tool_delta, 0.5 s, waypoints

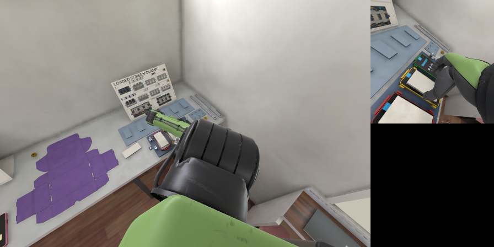R -96 752 538, -1 100 -1, 78 1 63, 63, tips 15 7 125, 24 86 125, 6 86 125, -10 40 66. Base. Head -68 53. Camera 844, 0 79 61, 100 0 0

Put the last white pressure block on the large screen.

R543405494512495431501t500500500i500500500m500500500r500500500 B500500500 E501500
